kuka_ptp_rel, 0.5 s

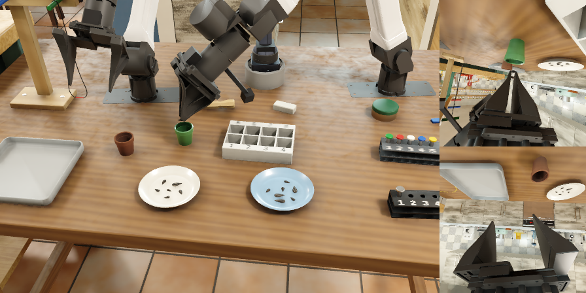R joints -10 -51 137 48 92 -14, 257 -354 151, 70 -17 -69, 4 98 -21, 75. L joints 67 22 104 3 87 -3, 252 -177 68, 26 -74 -62, 95 32 1, 7. Camera 1050 -64 598, -79 -5 -61, -2 100 -4

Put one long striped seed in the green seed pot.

L: PTP_REL {A1 0.11, A2 1.76, A3 3.10, A4 -4.89, A5 0.01, A6 0.24}
L: GRIP(22.3)
